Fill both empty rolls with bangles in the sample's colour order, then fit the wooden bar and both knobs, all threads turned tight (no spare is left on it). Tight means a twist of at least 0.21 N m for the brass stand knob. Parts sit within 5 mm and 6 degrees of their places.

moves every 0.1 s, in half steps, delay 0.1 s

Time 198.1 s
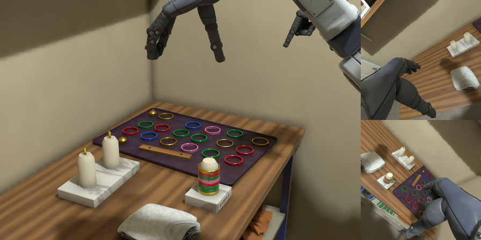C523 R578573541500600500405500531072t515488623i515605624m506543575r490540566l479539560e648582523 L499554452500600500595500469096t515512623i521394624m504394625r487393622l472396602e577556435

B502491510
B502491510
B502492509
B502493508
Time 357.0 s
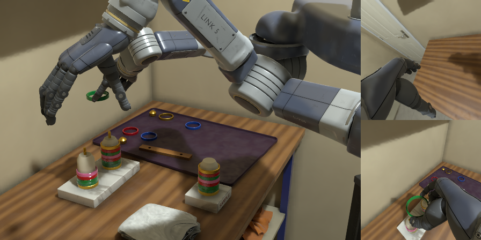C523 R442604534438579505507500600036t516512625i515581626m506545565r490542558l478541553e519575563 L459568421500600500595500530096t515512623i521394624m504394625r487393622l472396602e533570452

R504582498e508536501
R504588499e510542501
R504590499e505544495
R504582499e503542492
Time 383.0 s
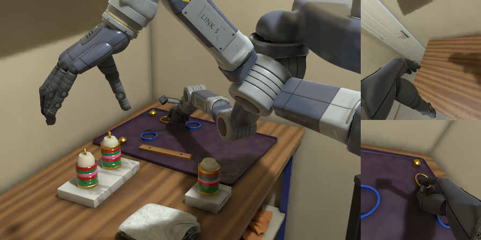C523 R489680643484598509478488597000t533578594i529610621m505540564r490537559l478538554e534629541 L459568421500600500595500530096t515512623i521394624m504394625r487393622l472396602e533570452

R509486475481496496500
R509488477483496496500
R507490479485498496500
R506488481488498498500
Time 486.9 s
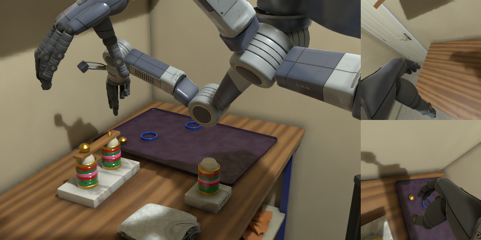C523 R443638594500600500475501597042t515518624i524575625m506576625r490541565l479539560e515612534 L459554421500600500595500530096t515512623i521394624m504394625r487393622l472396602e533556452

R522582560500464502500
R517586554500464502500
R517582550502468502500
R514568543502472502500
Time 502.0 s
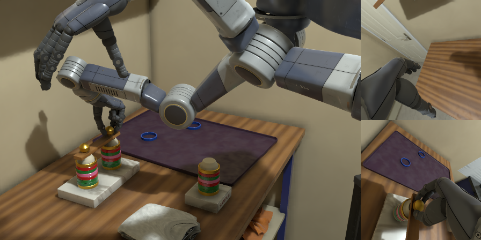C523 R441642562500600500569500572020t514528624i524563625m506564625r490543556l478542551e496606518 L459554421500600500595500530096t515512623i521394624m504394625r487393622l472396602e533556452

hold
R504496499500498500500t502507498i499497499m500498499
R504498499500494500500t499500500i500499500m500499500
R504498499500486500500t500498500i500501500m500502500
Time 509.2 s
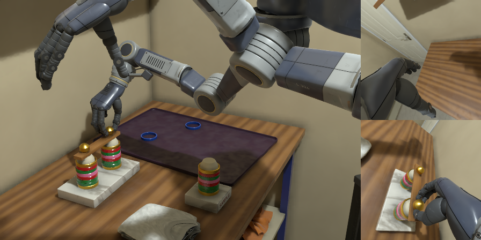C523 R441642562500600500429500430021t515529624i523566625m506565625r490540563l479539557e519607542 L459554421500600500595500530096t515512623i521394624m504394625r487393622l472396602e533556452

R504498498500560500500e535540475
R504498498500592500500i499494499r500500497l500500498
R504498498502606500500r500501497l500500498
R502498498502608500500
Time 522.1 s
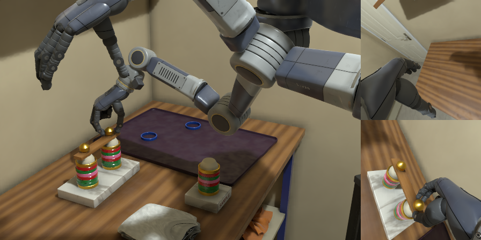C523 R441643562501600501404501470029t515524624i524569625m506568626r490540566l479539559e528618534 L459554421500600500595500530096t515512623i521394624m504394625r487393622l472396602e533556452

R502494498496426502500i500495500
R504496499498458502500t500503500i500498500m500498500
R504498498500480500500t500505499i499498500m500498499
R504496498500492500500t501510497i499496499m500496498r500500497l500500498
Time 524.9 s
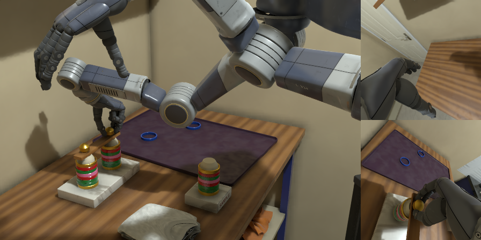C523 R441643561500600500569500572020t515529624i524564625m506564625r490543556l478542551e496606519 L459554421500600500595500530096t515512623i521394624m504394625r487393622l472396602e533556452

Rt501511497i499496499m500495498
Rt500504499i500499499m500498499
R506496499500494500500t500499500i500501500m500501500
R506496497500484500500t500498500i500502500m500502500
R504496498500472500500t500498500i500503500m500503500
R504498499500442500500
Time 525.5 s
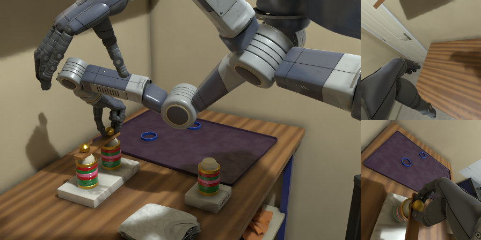C523 R441642561501600500565500576024t515526624i524565625m506565625r490543556l478542551e498607520 L459554421500600500595500530096t515512623i521394624m504394625r487393622l472396602e533556452

R504500499498412500500t500499500e573554515
R504500498498398500500
R502498498500396500500
R502498498500396502500m500501500r500499502l500499501
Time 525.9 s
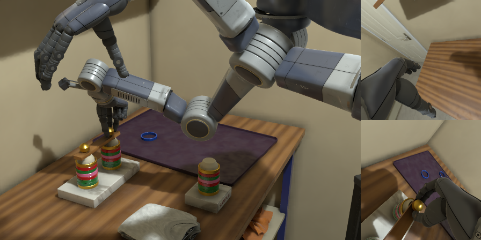C523 R441642562501600499511501599028t515525624i524567625m507567625r490543556l478542551e512617522 L459554421500600500595500530096t515512623i521394624m504394625r487393622l472396602e533556452

R504498498500396502500i500501500r500498504l501498503
R504498498500396500500m500501500r500497505l501498506e558518511
R502498500500402500500t500504500i500497500m500496500r500498509l501498508
R502498500498430502500t500505500m500495500
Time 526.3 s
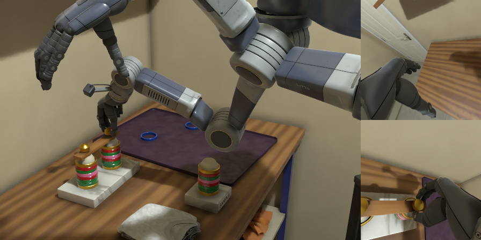C523 R442642561501600500437501578029t515525624i524568625m507568625r490541559l479540554e527624523 L459554421500600500595500530096t515512623i521394624m504394625r487393622l472396602e533556452

R502500500498460502500t500505500m500495500r500500504
R502500498500480500500t499500500i500501500m500499500
R504500498500492500500t500510497i499497499m500496498r500500499l500500499
Rt501520493i498491497m499492496r500500497l500500497
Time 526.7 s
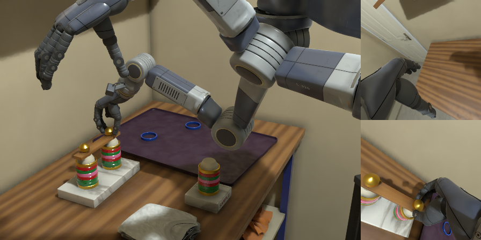C523 R441642562500600500413500549023t515527625i524566625m506565626r490540566l479539560e530624525 L459554421500600500595500530096t515512623i521394624m504394625r487393622l472396602e533556452

R502498498498506500500t503527490i498487496m499487494l501500497
R502498498498516500500t503525491r500500497
R502496498500526500500r500500497l501501497
R502498498500552500500m500489496
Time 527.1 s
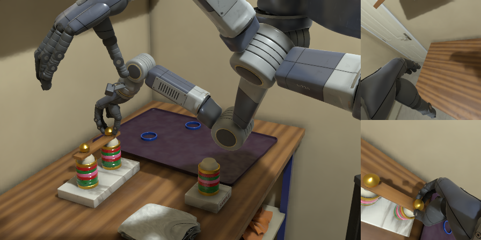C523 R442642562500600499415501553019t514530624i524565625m506564624r490540563l479539557e530625524 L459554421500600500595500530096t515512623i521394624m504394625r487393622l472396602e533556452

R502498498500576500500r500500497l500500498
R502498498502584500500r500500497l500500498e459486497
R502498500502586500500
R502498500502588500500r500501498l500501498
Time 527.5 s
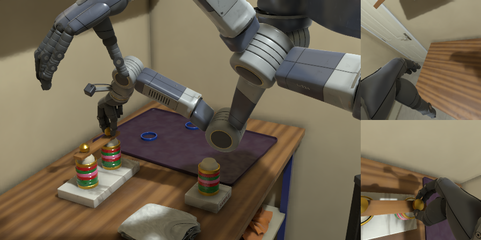C523 R442642561500600499451501587019t514530624i524565625m506564625r490540559l479540554e524624522 L459554420500600500595500530096t515512623i521394624m504394625r487393622l472396602e533556452

R502498500500588500500
R502496500500588498500
R502496502500588498500t506524491r499501499l500501499
R504496501502578500500
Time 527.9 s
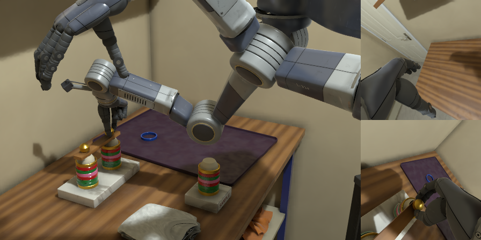C523 R441642561500600499515501599019t512530624i524565624m506564625r490541558l479541552e511617521 L459554420500600500595500530096t515512623i521394624m504394625r487393622l472396602e533556452

R506496499502566500500t509525491m500488495l500501499
R506496499500554500500i498490497r500501499
R506496499500540500500
R506496497500522500500t511525491r500502499
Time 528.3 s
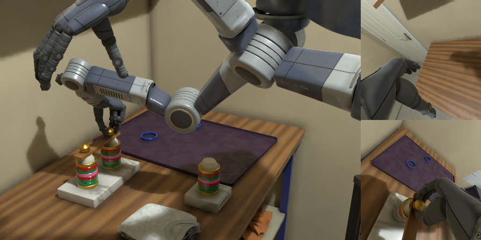C523 R441642561500600500562500579019t510530623i524563624m507564625r490542557l478542551e498608519 L458554421500600500595500530096t515512623i521394624m504394625r487393622l472396602e533556452

hold
Rt513525491
hold
Rt511519494i498493498m499490496
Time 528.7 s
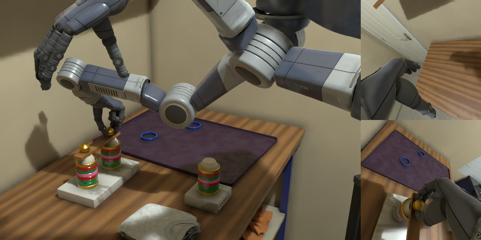C523 R441642561500600500569500573019t510530623i524563624m507564625r490543556l478542551e496606519 L459554421500600500595500530096t515512623i521394624m504394625r487393622l472396602e533556452

R506498499t503507499i499497500m500497499
R506498499500496500500t499499500i500501500m500501500e503498510
R506498499498486500500t499498500i500502500m500502500e511506509
R504498499498472500500t499498499i500503499m500504500
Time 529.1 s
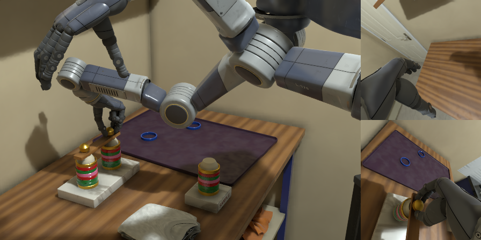C523 R441642561500600500568499573021t510529624i525565625m507565625r490543556l478542551e497606520 L459554421500600500595500530096t515512623i521394624m504394625r487393622l472396602e533556452

R502498500500448500500m500503500
R502498500500426500500t500499500
R504498499500416500500t500499500i500499500
R504498498500418502500
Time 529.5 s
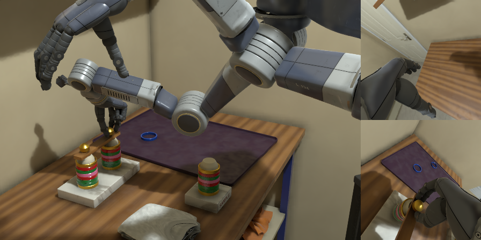C523 R441642562501600500536500593027t510526623i525567624m507568625r490543556l478542551e505613521 L459554421500600500595500530096t515512623i521394624m504394625r487393622l472396602e533556452

R504498498500438502500t502499500i500500501r500498503l500498502
R502498498500462500500t503499501i499501501r500499503l500499503e529514508
R502498498500482500500t504499501i499502501r500497504l501497504
R502498498500492500500m499500500r500499505l501499505
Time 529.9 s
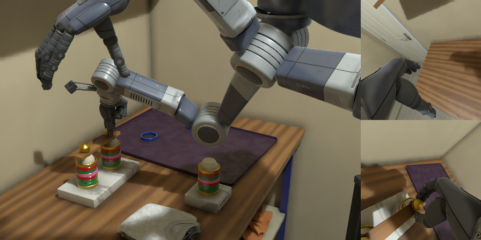C523 R442642561501600500489500599028t511525624i525567625m507568625r490542558l478540553e516620522 L459554421500600500595500530096t515512623i521394624m504394625r487393622l472396602e533556452

Rt502500500l500500503
Rr500500504l500500503
R504498499t501505500i500496500m500496500r500500504l500500503
Ri500495500m500495500
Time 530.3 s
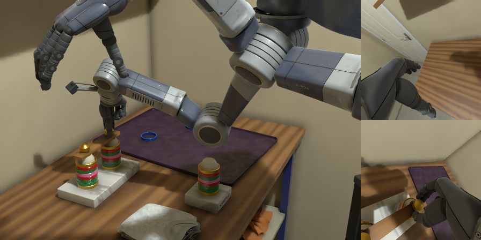C523 R441642561501600500485500599029t514524624i524568625m506568625r490541563l478540557e517621522 L459554421500600500595500530096t515512623i521394624m504394625r487393622l472396602e533556452

Rt501505500i500495500
Rt500499500i500499500m500495500
Rt501507498i499497499m500498499r500500499
Rt502517495i499492497m500494497r500500497l501500498
Rt503525492i498488496m500491495
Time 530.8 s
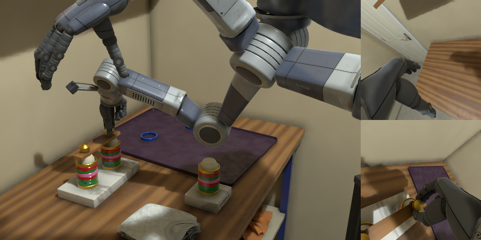C523 R441642562501600500486500599022t515527624i524565626m506564625r490541566l478539560e517621522 L459554421500600500595500530096t515512623i521394624m504394625r487393622l472396602e533556452

Rt502524492r500500497l501500497
Ri498488496m499490496r500500497
Rl501500497
R502498500500504500500t502524492r500500497
R504498499500520500500t502524491i498487496l500500498
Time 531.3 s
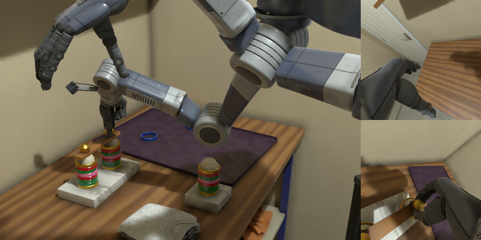C523 R441642561501600500486500599019t515529624i524564625m506563624r490540562l479539556e517621522 L459554421500600500595500530096t515512623i521394624m504394625r487393622l472396602e533556452

R504496499500538500500t502525491m500490496r500501497l500500498
R504498499500552500500t503525491l500500498
R504498499500558500500t505525491i498487496m500489495r500501497l500501498
R506496499502548500500
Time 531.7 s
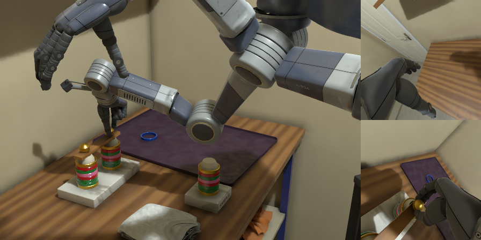C523 R441642561500600499511500599019t511530624i524563625m506564625r490541558l479539553e511618521 L459554421500600500595500530096t515512623i521394624m504394625r487393622l472396602e533556452

R506496499502538500500t510525491m500487495r499501498l500501499
R508496497500544500500t513525491l500501499
R508496497498554500500
R502496498500552500500t514525491i497488496m499489495r500501499l500501499
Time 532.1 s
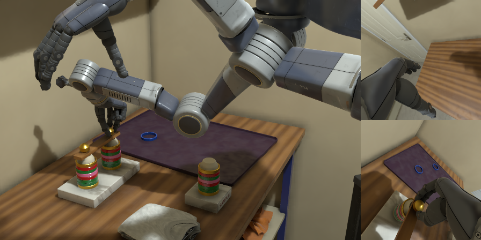C523 R441643561501600500545500589017t508531623i525562625m507563625r490542556l478541552e503612520 L459554421500600500595500530096t515512623i521394624m504394625r487393622l472396602e533556452

R500496500500540500500
R500496500500522500500t516525491i496487495m499491496r500501500
Ri497485495m500495498
hold
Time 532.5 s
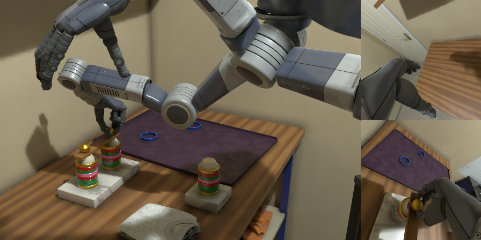C523 R442643561501600500569499572013t508533623i524564625m506558623r490543556l478542551e497606519 L459554420500600500595500530096t515512623i521394624m504394625r487393622l472396602e533556452

Rt517523491i497484494
Rt513518494i497488496m500496498
Rt504506499i499496499m500499500
Rt500499500i501501500m500501500
Rt500498500i500502500m500502500
Rt501497500i500503500m500503500
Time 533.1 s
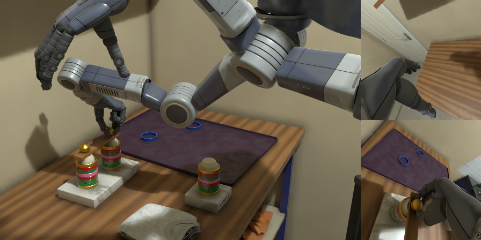C523 R442643561501600500569499572016t507531623i524565626m506559623r490543556l478542551e496606519 L459554421500600500595500530096t515512623i521394624m504394625r487393622l472396602e533556452

Rt502497500i500504500m500504500
Rt505488501i500510500m500513501r500498503l501498504
Rt508487501i500508500m500515501r500498506l500499503
Rt506491501m500512501r500499504l501498506
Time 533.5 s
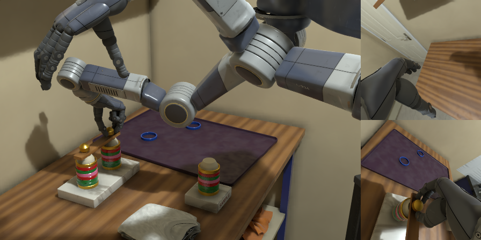C523 R441642561501600500569499572027t509526623i524570626m506566624r490542557l478541552e496605519 L459554421500600500595500530096t515512623i521394624m504394625r487393622l472396602e533556452

Rt503498501m500503501r500500502l500499503
R504494498r500500502l500500503
R506472497i499500500l500500502
R505450495500500502500t500499500i499502500m500501500r500500502e482494470
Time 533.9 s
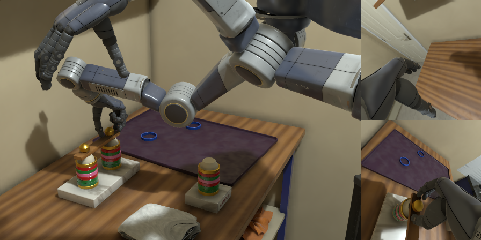C523 R441642561501600500569500572043t515517625i524576626m506576625r490541561l478539557e496605519 L459554421500600500595500530096t515512623i521394624m504394625r487393622l472396602e533556452

R511442493t500490500i500510500m500510500r500500502e471498429
R520448485t500486500i500513500m500514500r500500502l501500501e471496417
R526450483m500511500r500500502l501500501e477492428
R534450479e481490432
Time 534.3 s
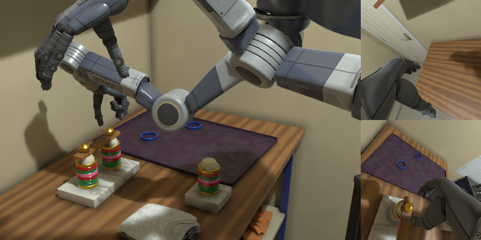C523 R443631560499600499569501572059t514510625i524584626m506584625r490541564l478539558e492605508 L459554421500600500595500530096t515512623i521394624m504394625r487393622l472396602e533556452

R554452469r500499501l500500501e491498416
R575458454i500501500r500499501e504506407
R588476444e520518409
R592490444e534526419
